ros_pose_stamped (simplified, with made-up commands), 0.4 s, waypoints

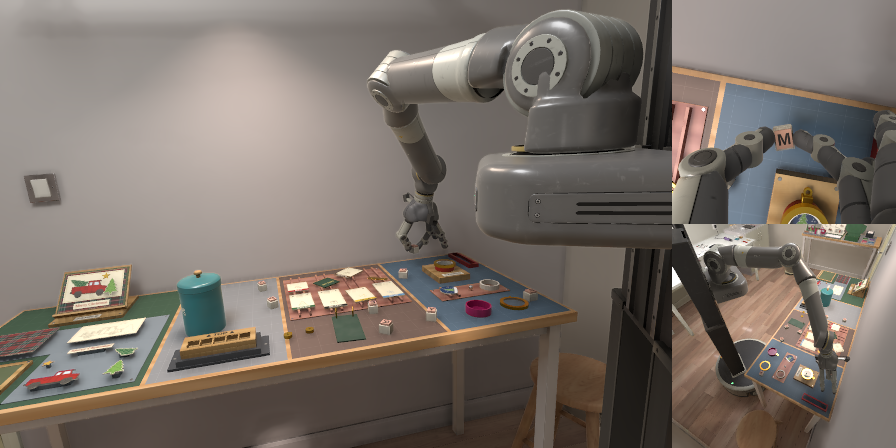R 376 -673 77, 23 -27 -94, -76 -65 0, 19, tips 0 -22 175, 30 105 172, 0 20 177, -30 105 172. Base. Camera 159 572 433, 37 -91 -21, -93 -36 -7
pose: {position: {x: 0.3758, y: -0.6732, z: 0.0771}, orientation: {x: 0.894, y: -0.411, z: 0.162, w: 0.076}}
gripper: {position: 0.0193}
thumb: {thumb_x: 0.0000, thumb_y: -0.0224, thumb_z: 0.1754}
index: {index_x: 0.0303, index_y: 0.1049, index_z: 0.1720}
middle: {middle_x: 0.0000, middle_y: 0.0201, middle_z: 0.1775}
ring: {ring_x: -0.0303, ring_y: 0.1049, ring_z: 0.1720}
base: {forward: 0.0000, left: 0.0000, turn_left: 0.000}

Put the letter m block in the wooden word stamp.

pose: {position: {x: 0.4128, y: -0.5823, z: 0.0938}, orientation: {x: 0.884, y: -0.434, z: 0.157, w: 0.080}}
gripper: {position: 0.0043}
thumb: {thumb_x: 0.0000, thumb_y: -0.0175, thumb_z: 0.1736}
index: {index_x: 0.0303, index_y: 0.1016, index_z: 0.1737}
middle: {middle_x: 0.0000, middle_y: 0.0129, middle_z: 0.1752}
ring: {ring_x: -0.0303, ring_y: 0.1016, ring_z: 0.1737}
base: {forward: 0.0001, left: 0.0000, turn_left: 0.000}
